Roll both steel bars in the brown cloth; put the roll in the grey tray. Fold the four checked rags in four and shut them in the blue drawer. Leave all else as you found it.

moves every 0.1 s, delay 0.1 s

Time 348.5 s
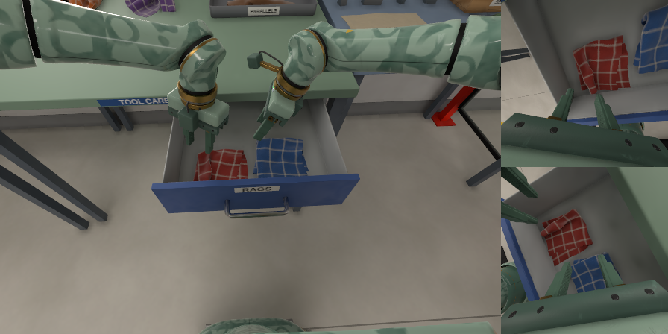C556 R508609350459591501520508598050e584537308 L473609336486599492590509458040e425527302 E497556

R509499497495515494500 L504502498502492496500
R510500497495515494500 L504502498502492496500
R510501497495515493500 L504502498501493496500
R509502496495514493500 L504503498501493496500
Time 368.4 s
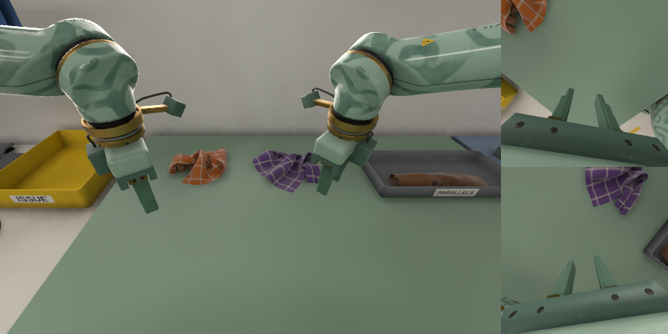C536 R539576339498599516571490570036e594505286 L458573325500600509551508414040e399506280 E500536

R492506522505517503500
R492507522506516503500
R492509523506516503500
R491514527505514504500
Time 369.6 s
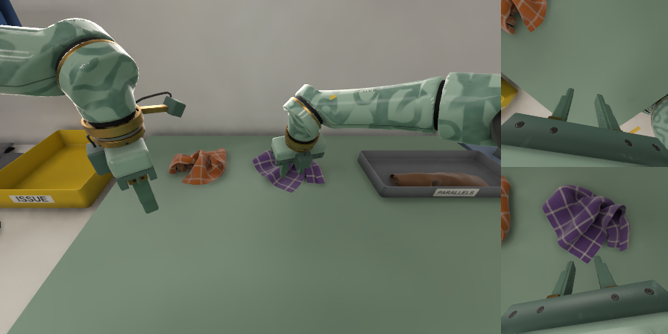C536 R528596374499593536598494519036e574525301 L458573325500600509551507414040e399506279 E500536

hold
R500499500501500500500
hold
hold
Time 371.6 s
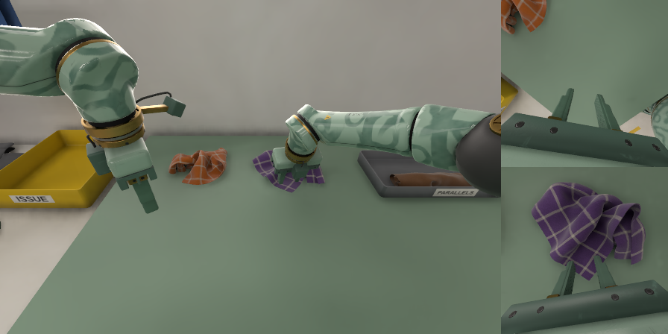C536 R529607380494593537598500517036e571535303 L458573325500600509551507414040e399506280 E500536

R500505500
R500504500
R500502500
R500501499
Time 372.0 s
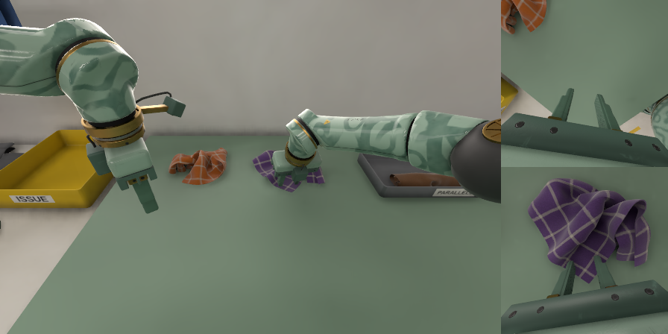C536 R529609381493593537598500517036e571537304 L458573325500600509551508414040e399506280 E500536

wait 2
R500501499500500500490
R500501499500500500490
R500501500500500500490
R500501500500500499490
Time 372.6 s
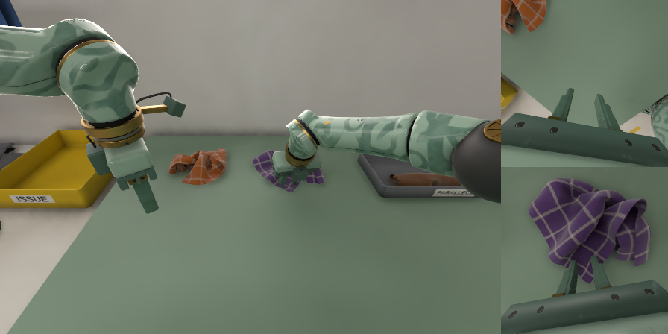C536 R529609381493593537598500517026e571537304 L458573325500600509551507414040e399506280 E500536

R500501499500500499492
R500501499500500500492
R500501499499500500492
R500501499499500500495
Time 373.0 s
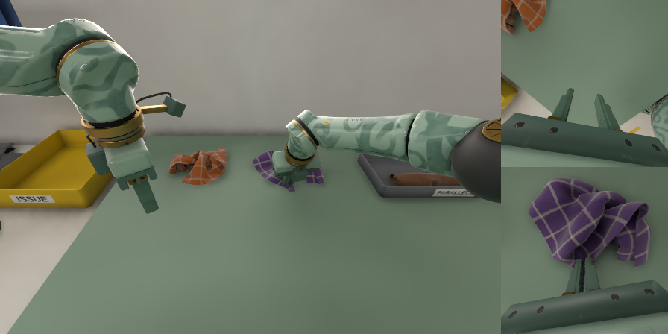C536 R529609381493593537598500518005e571537304 L458573325500600509551507414040e399506280 E500536

R500501500500500500500
hold
hold
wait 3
R500499497 L500500500500500500496
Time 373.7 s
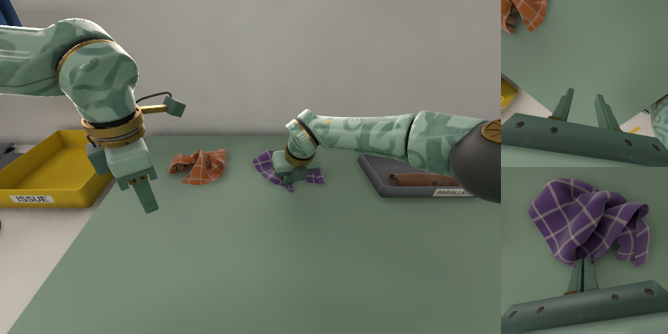C536 R528609381493593537598500518002e571537304 L458573325500600509551507414040e399506280 E500536

R500497495
R501494492
R501492490
R500492488
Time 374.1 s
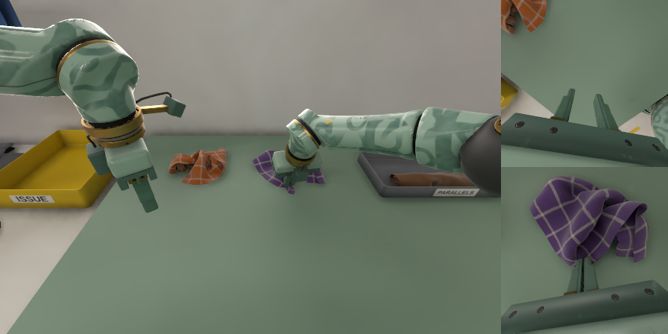C536 R529607378493593537598500517002e573535303 L458573325500600509551507414036e399506280 E500536

R499494486499500500500e506487497 L500499500500501500500
R498496479497502500500 L500501505501506501500
R496496471495505499500 L499503509502511502500
R495497467494506499500 L499504511502512502500
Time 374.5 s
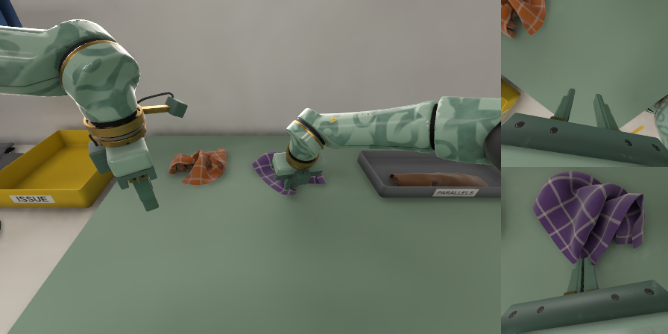C536 R528605371494593535599501515002e576530302 L458573326500600510545509411036e399506280 E500536

R495497466494505499500 L499503511502512501500
R495498466494505499500 L500503510502512501500
R494498467494505500500 L500502511502512502500
R492499467494508501500 L500502511502511502500
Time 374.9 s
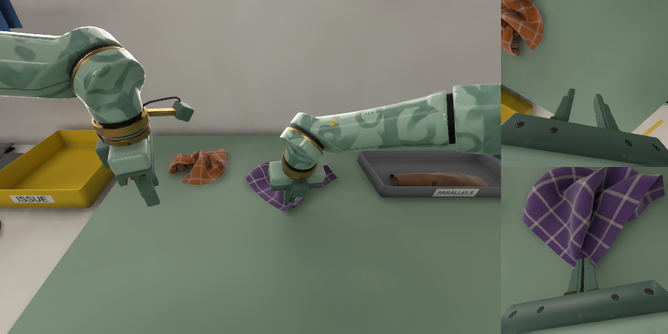C536 R525604357498596528600500508002e578524300 L458575331500599512528512405036e400507282 E500536

R490499468494510501500 L501503511503511502500
R487499468494512501500 L501503512503511502500
R486499468494513502500 L502502512502511502500
R486500469494514502500 L502502512502511502500
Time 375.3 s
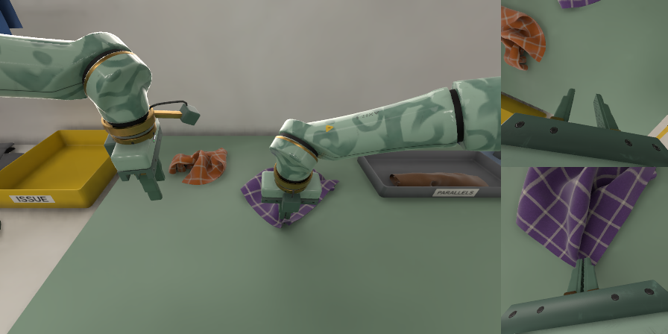C536 R521604343500598520600502492002e578521299 L458576336499599516512516402036e402508284 E500536

R486500469494514502500 L502502512503511502500
R486499469494514502500 L502502512503511502500
R486499470494514502500e493496500 L502502511502511502500
R489500476495511502500 L502502509502509502500
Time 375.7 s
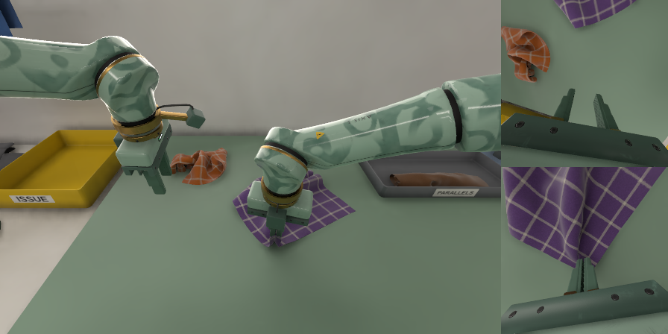C536 R515604330500599511596503471002e576520299 L459577342499598519495519402036e405509286 E500536

R492500483497507501500 L501501506502506501500
R496500491498504501500 L501500503
hold
hold
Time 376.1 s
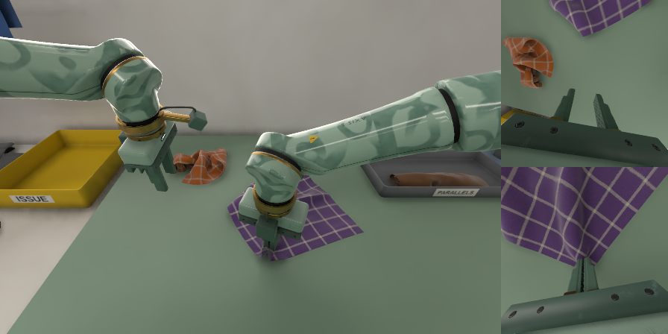C536 R512604324500600507592503462002e574519299 L460578344499598521487520403036e406509287 E500536

hold
hold
R500499499
hold
hold
